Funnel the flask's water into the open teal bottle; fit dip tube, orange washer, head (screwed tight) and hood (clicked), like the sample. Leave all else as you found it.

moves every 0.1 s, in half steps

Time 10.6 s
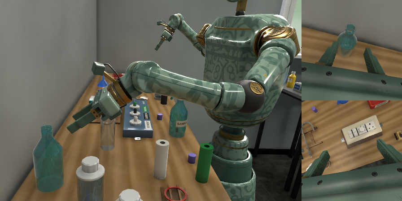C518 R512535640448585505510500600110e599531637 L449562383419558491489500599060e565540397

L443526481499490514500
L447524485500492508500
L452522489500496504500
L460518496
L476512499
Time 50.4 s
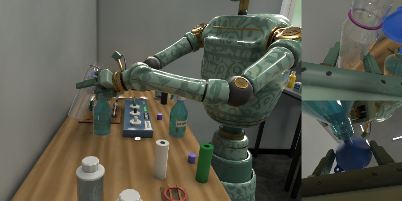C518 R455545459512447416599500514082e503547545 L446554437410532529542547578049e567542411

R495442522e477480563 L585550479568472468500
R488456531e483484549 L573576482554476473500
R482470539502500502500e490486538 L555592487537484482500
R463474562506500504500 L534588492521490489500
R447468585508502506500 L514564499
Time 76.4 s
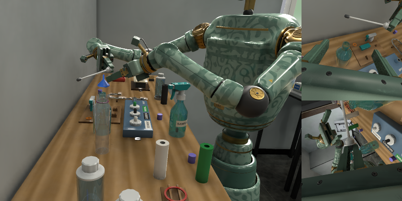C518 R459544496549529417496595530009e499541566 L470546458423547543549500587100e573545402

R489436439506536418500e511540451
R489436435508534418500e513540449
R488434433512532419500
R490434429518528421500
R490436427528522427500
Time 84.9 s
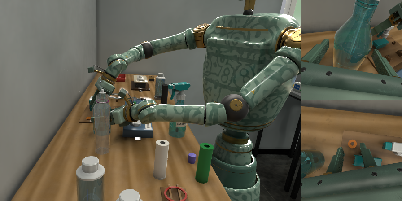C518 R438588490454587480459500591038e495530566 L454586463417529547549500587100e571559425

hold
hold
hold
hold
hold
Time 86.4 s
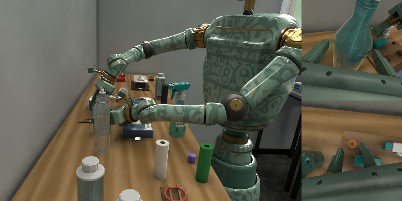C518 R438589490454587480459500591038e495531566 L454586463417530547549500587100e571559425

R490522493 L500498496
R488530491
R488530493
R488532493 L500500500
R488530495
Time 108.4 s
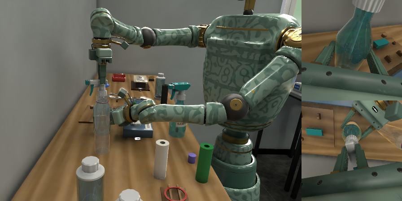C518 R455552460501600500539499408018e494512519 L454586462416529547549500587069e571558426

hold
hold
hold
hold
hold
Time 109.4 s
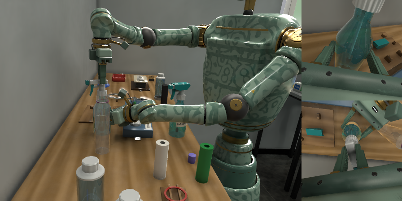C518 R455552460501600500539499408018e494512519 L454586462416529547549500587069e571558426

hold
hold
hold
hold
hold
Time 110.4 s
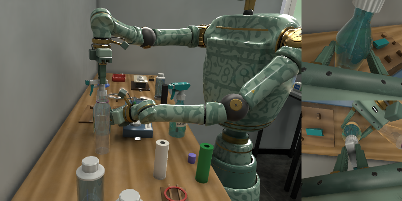C518 R455552460501600500539499408018e494512519 L454586462416529547549500587069e571558426

hold
hold
hold
hold
hold
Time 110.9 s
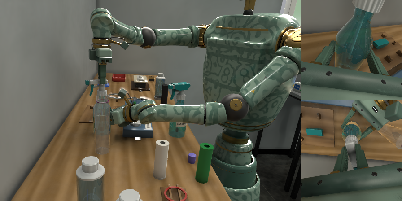C518 R455552460501600500539499408018e494512519 L454586462416529547549500587069e571558426

hold
hold
hold
hold
hold
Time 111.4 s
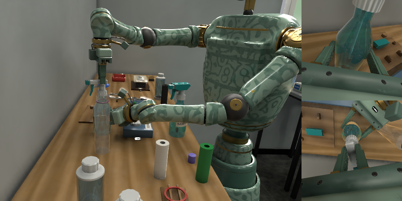C518 R455552460501600500539499408018e494512519 L454586462416529547549500587069e571558426

hold
hold
hold
hold
hold
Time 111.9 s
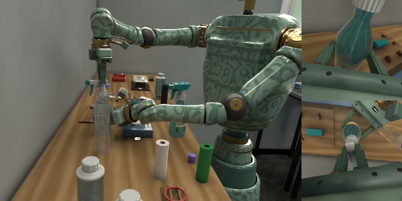C518 R455552460501600500539499408018e494512519 L454586462416529547549500587069e571558426

hold
hold
hold
R500500500500500502522
R500498500
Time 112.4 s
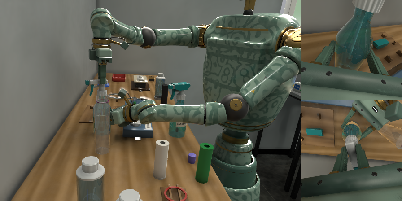C518 R455553460501600500539500408035e494512519 L454586462416529547549500587069e571558426

R500486500
R502474500
R502472500
R502478500500496500500
R500486500500476500500
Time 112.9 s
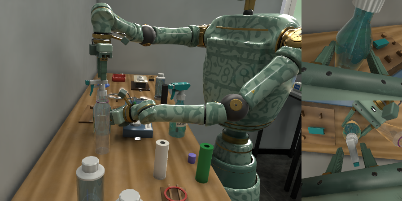C518 R455548460500600500540500408040e494509519 L454586462416529547549500587069e571558426

R500494500500450500500e498480504
R500498502500418500500
R500498502500394500500
R502500502500384498500
R502498500500382498500
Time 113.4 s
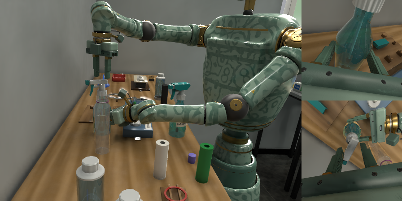C518 R455547460500600500592500460040e493505520 L454586462416529547549500587069e571558426

R500498500500380500500
R500498500500380500500
R502500502500380500500
R502500500500378500500
R500500500500380500500
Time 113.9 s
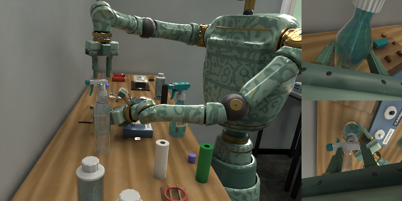C518 R455547460500600500578500562040e493501521 L454586462416529547549500587069e571558426

R500500500500382498500
R500498500500380498500
R502498500500380500500
R502498500500380500500
R500498502500378500500
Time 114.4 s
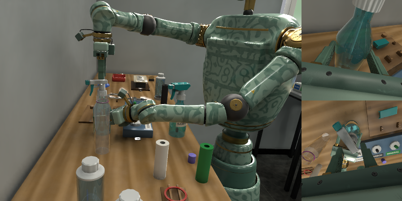C518 R455547460500600500483500599040e494498521 L454586462416529547549500587069e571558426

R500498500500378498500
R500500500500380498500
R502498500500380498500
R502500500498382500500
R502500500498382500500
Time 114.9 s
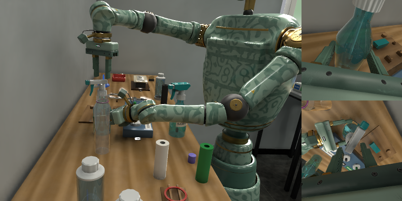C518 R455547460500600500405500531040e494495521 L454586462416529547549500587069e571558426

R500498502500380498500
R500498500500380498500
R500498500500380500500
R502500500500380500500e500498502
R502498502500380498500
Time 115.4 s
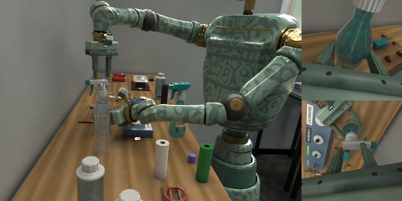C518 R455547460499600500428500431040e494493521 L454586462416529547549500587069e571558426

R502500500500380498500
R500498500500380498500
R500498500500380500500
R500500500500388500500
R502512502500428500500
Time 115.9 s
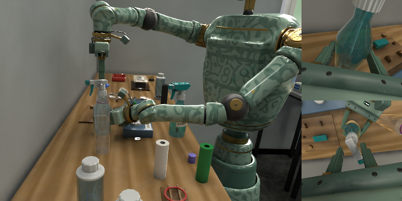C518 R455547460499600500525500403040e495492521 L454586462416529547549500587069e571558426

R502524500500472498500
R502526500
R502520500
R502512500
hold
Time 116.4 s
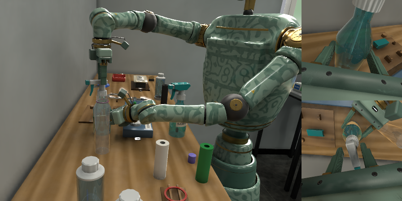C518 R455552460500600500537500407040e494495521 L454586462416529547549500587069e571558426

R500500500
hold
hold
hold
R502498500500500500460
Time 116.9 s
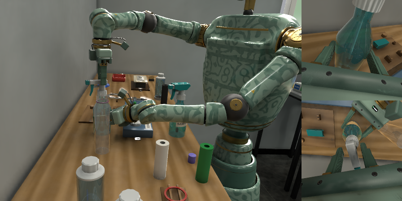C518 R455553460500600500537500407040e494495521 L454586462416529547549500587069e571558426

hold
hold
hold
hold
hold
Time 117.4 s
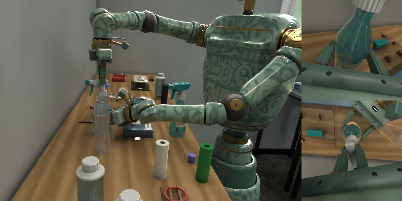C518 R455553460500600500537500407018e494495521 L454586462416529547549500587069e571558426

hold
hold
R500498500500524500500
R500498500500552502500
R500498502500584502500
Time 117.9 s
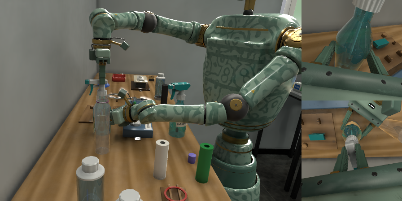C518 R455553460500600500520500402018e494495521 L454586462417529547549500587069e571558426

R500498502500606502500
R500498502500618502500
R500498500500622502500
R500498500500622502500
R500498500500620502500
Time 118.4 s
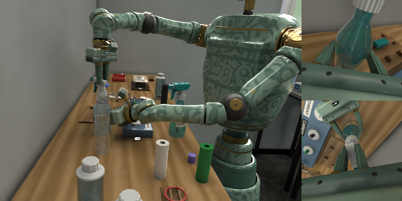C518 R455553460501600500427500432018e494496521 L454586462417529547549501587069e571558426

R500498500500622502500
R500498502500622502500
R500498502502622502500
R500498500502620502500
R500498500502620504500
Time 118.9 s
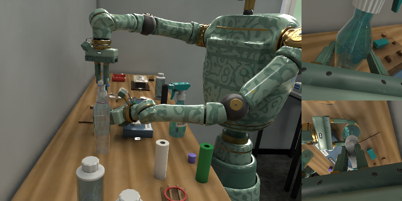C518 R455553460501600500406501533018e494498521 L454586462416529547549501587070e571558426

R502498502502622504500
R500498502502622502500
R500498502502622502500
R502498500502620502500
R502498500502622502500
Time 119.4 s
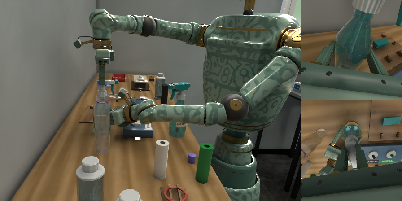C518 R455553460501600500486500599018e494499521 L454586462416529547549500587069e571558426

R502498500502620502500
R502498500502622502500
R502498500500622502500e498516502
R502498502500614502500
R500498502500574502500
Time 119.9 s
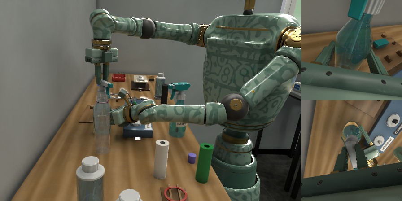C518 R455553460501600500580500560018e493503521 L454586462416529547549500587069e571558426

hold
hold
hold
hold
hold
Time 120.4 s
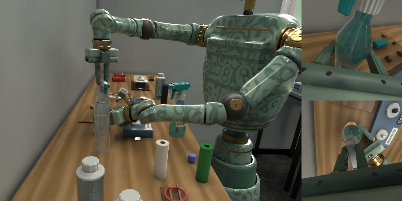C518 R455553460501600500587500549018e493503521 L454586462416529547549500587069e571558426

hold
R502498500500504502500
R500498500500518502500
R500498500500538500500
R500498500500562502500
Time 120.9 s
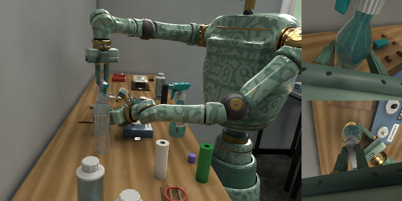C518 R455553460501600500593499538018e493503521 L454586462416529547549500587069e571558426

R502498500500574502500
R500498500500552502500
R500498500500522502500
hold
hold
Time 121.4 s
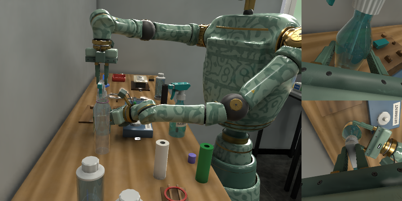C518 R455553460500600500600500502018e493504521 L454586462416529547549500587069e571558426

hold
hold
hold
hold
R500498500500518502500
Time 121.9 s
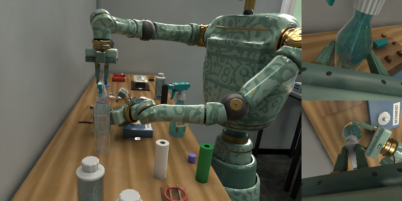C518 R455553460501600500600499502018e493504521 L454586462416529547549500587069e571558426

R500498500500538502500
R500498500500562502500
R500498500500574502500
R500498500500552502500
hold
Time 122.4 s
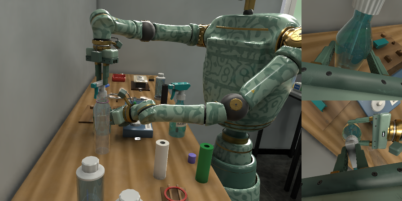C518 R456553460501600500591499458018e493505521 L454586462417529548550500587070e571558426

R498498500500508502500
hold
hold
hold
hold
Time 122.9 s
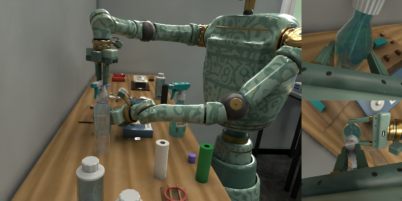C518 R456553460501600501590499457018e493505521 L455586462418529549551499586071e571558425

hold
hold
hold
hold
hold
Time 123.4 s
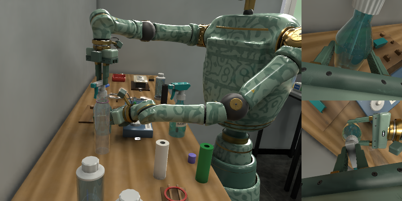C518 R456553460501600501590499457018e493505521 L455586462418529549551499586071e571558425

hold
hold
hold
hold
L498500500500494502504
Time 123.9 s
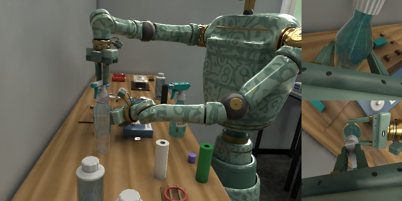C518 R456553460501600501590499457018e493505521 L455586462418529549551499586071e571558425

hold
hold
hold
hold
hold
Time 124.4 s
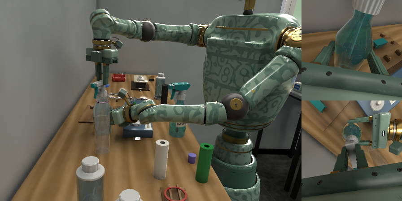C518 R456553460501600501590499457018e493505521 L455586462417529548550499586071e571558425

hold
hold
hold
hold
hold
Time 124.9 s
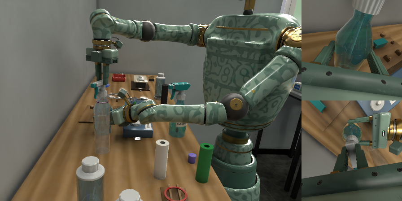C518 R456553460501600501590499457018e493505521 L455586462417529548550499586071e571558425

hold
hold
hold
hold
hold
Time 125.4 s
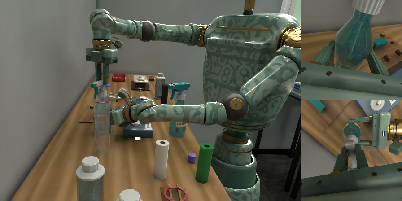C518 R456553460501600501590499457018e493505521 L455586462417529548550499586071e571558425

hold
hold
hold
hold
hold
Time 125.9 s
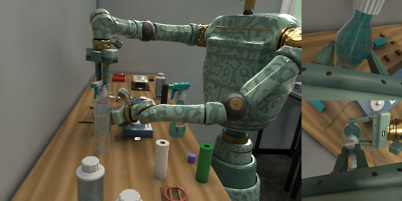C518 R456553460501600501590499457018e493505521 L455586462417529548550499586071e571558426

hold
hold
hold
hold
hold
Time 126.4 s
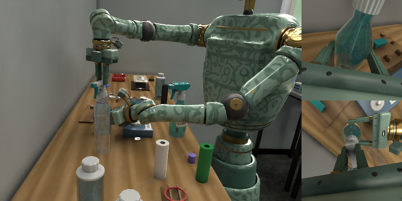C518 R456553460501600501590499457018e493505521 L455586462417529548550499586071e571558426

hold
hold
hold
hold
hold
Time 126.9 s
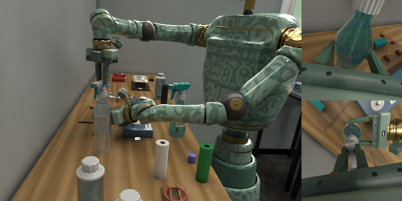C518 R456553460501600501590499457018e493505521 L455586462417529548550499586071e571558426

hold
hold
hold
hold
hold
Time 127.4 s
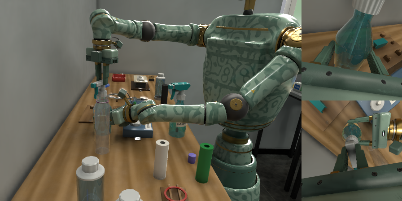C518 R456553460501600501590499457018e493505521 L455586462417529548550499586071e571558426

hold
hold
hold
hold
hold
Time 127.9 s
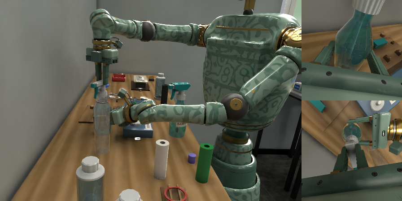C518 R456553460501600501590499457018e493505521 L455586462417529548550499586071e571558426

hold
hold
hold
hold
hold
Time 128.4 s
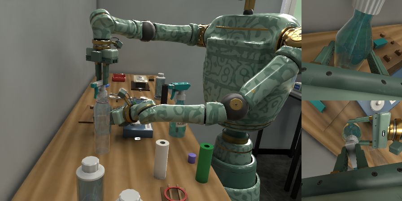C518 R456553460501600501590499457018e493505521 L455586462417529548550499586071e571558426

hold
hold
hold
hold
hold
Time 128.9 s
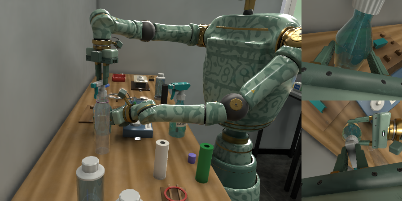C518 R456553460501600501590499457018e493505521 L455586462417529548550499586071e571558426

hold
hold
hold
hold
hold
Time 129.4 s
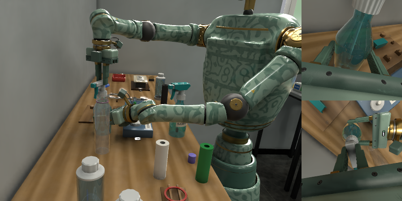C518 R456553460501600501590499457018e493505521 L455586462417529548550499586071e571558426

hold
hold
hold
hold
hold
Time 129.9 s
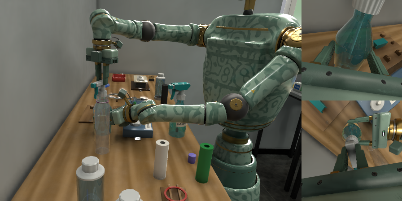C518 R456553460501600501590499457018e493505521 L455586462417529548550499586071e571558426

hold
hold
hold
hold
hold
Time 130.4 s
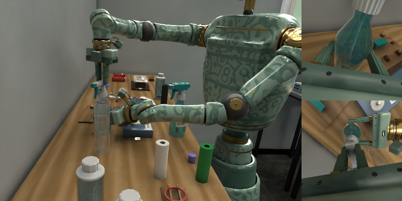C518 R456553460501600501590499457018e493505521 L455586462417529548550499586071e571558426

hold
hold
hold
hold
hold
